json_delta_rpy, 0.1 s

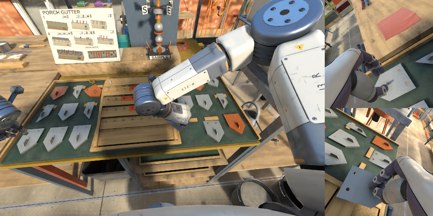R 440 -98 115, 20 -6 -98, 0 -100 6, 0, tips 15 39 124, 24 51 126, 6 53 125, -10 41 58, -21 40 53. L 444 556 88, 14 6 -99, -2 -100 -6, 26, tips 15 -26 124, 24 -68 125, 7 -68 125, -10 -40 66, -21 -39 59. Base. Camera 127 -6 558, 65 -5 -76, -8 -100 0

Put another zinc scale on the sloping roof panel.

{"right": {"position": {"x": 0.4, "y": 23.8, "z": 0.0}, "rotation": {"roll": -0.2, "pitch": -1.1, "yaw": -0.3}}}
